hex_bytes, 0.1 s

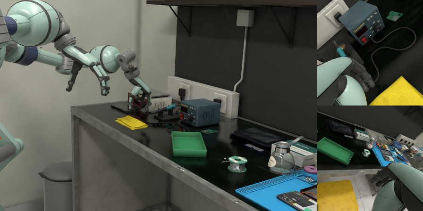R -206 233 1145, 0 100 0, 98 0 -20, 96, tips 15 -12 123, 21 106 124, 4 106 125, -13 107 122. L -75 395 1573, -24 96 -12, -87 -27 -41, 41, tips 15 -19 125, 23 -74 125, 6 -74 125, -10 -40 66. Camera 460, 1 23 97, 100 -4 0

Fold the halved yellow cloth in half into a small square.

8008008008008008000008008008008008008008008008008008008007F78288048177F88E5925800800800800800800800800800800800800
